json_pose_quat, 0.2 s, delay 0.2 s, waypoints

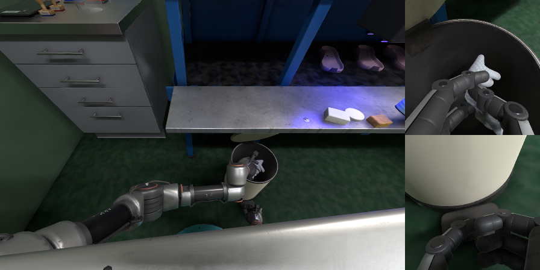R 310 -324 31, 74 -12 -67, -16 -99 0, 0, tips 0 0 144, 23 11 108, 0 12 108, -23 11 108. L 446 -304 346, 43 -60 -67, -81 -59 0, 0, tips 0 3 141, 23 12 140, 0 -12 149, -23 7 141. Base. Head -6 53. Camera 123 -6 1062, 61 -6 -79, -10 -100 0
{"right": {"position": [0.310, -0.324, 0.031], "rotation": [0.034, 0.910, -0.072, 0.408], "gripper": 0.000, "thumb": [0.000, 0.000, 0.144], "index": [0.023, 0.011, 0.108], "middle": [0.000, 0.012, 0.108], "ring": [-0.023, 0.011, 0.108]}, "left": {"position": [0.446, -0.304, 0.346], "rotation": [0.186, 0.815, -0.414, 0.361], "gripper": 0.000, "thumb": [0.000, 0.003, 0.141], "index": [0.023, 0.012, 0.140], "middle": [0.000, -0.012, 0.149], "ring": [-0.023, 0.007, 0.141]}, "base": [0.000, 0.000, 0.000], "head": [-0.099, 0.918]}

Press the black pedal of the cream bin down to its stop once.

{"right": {"position": [0.309, -0.325, 0.024], "rotation": [0.033, 0.913, -0.073, 0.400], "thumb": [0.000, -0.008, 0.149], "middle": [0.000, 0.012, 0.109]}, "left": {"position": [0.447, -0.304, 0.348], "rotation": [0.186, 0.815, -0.415, 0.360], "thumb": [0.000, 0.011, 0.141], "index": [0.023, -0.011, 0.146], "middle": [0.000, -0.013, 0.145], "ring": [-0.023, -0.012, 0.146]}, "head": [-0.108, 0.920]}
